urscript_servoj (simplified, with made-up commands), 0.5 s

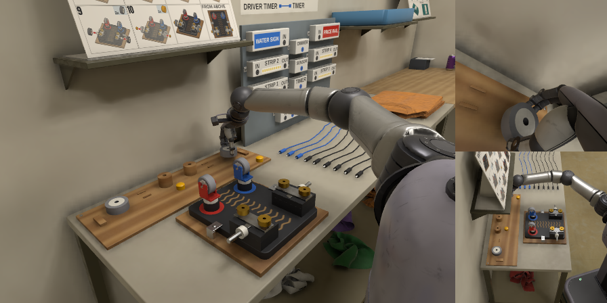R joints 103 71 71 61 -104 -57 43, 546 -549 38, 0 6 -100, 70 -72 -4, 48, tips 12 7 105, 20 67 105, 5 68 105, -8 35 48. Torso joints 702. Base. Camera 154 268 426, 40 -82 -40, -91 -42 -5
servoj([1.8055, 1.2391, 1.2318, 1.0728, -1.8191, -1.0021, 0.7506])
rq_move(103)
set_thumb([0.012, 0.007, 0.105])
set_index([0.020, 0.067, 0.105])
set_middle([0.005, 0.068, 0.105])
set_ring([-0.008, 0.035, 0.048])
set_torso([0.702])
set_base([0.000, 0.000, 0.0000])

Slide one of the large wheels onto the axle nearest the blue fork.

servoj([1.9910, 1.7828, 1.4125, 1.5291, -1.5199, -1.4174, 0.8626])
rq_move(149)
set_thumb([0.014, 0.032, 0.101])
set_index([0.019, 0.054, 0.103])
set_middle([0.004, 0.056, 0.102])
set_ring([-0.009, 0.035, 0.047])
set_base([0.000, 0.000, 0.0001])
